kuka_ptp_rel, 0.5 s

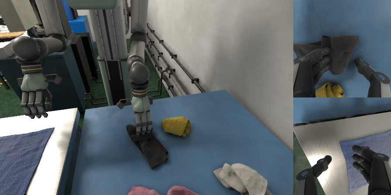R joints 1 2 -14 110 -9 -88 15, 525 -126 982, 37 6 -93, 92 14 37, 50, tips 0 -35 145, 23 32 146, 0 33 147, -23 33 146. L joints -6 -5 2 100 14 -75 3, 494 248 869, 30 1 -95, -89 -36 -28, 57, tips 0 38 145, 23 -36 147, 0 -37 147, -23 -37 147. Torso joints 936. Base. Camera 931 307 1378, -78 -5 -62, -5 100 -2

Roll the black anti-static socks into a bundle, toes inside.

R: GRIP(50.0)
L: PTP_REL {A1 -0.42, A2 -0.79, A3 0.95, A4 0.10, A5 -0.84, A6 1.88, A7 -0.37}
L: GRIP(37.4)
L: SET_thumb({thumb_x 0.0, thumb_y -11.5, thumb_z 0.0})
L: SET_index({index_x 0.0, index_y 11.5, index_z 0.0})
L: SET_middle({middle_x 0.0, middle_y 10.8, middle_z 0.0})
L: SET_ring({ring_x 0.0, ring_y 11.3, ring_z -0.1})
